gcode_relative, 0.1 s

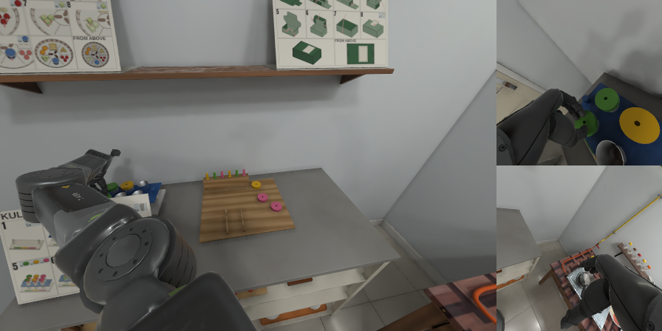R 349 -233 588, 0 0 -100, 100 0 0, 96, tips 15 -12 123, 21 106 124, 4 106 125, -13 107 122, -28 104 102. L -125 900 125, 0 0 -100, 71 -70 0, 16, tips 15 -32 123, 23 -62 125, 6 -63 124, -10 -40 65, -21 -39 59. Base. Head 50 35. Camera 44 70 662, 52 63 -58, 77 -64 0

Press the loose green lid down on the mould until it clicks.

T2 G91 G1 X0.0 Y0.0 Z-2.0 A0.0 B0.0 C0.0 S7.7
T2 M100 (thumb) 0.4 -4.7 -2.3
T2 M100 (index) -0.2 2.6 -1.1
T2 M100 (middle) 0.3 2.8 -1.2
T2 M100 (ring) 0.0 0.1 -1.3
T2 M100 (little) -0.1 0.0 -1.3
